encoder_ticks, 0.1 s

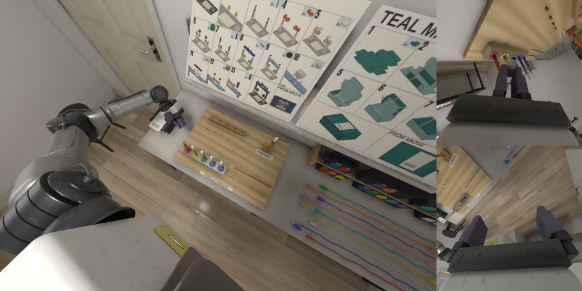R joints 114 73 -72 130 -55 115 -90, 300 -330 596, 0 0 -100, -39 -92 0, 94. L joints 8 63 -25 90 107 -77 36, 390 409 151, -9 -68 -73, 60 -62 50, 12. Torso joints 551. Base. Head 37 69. Camera 205 34 814, 29 22 -93, 60 -80 0
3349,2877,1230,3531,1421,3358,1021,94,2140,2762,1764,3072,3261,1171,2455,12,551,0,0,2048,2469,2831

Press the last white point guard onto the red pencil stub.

3349,2877,1230,3531,1421,3359,1022,94,2095,2774,1804,3082,3420,1143,2562,0,551,0,0,2048,2468,2831
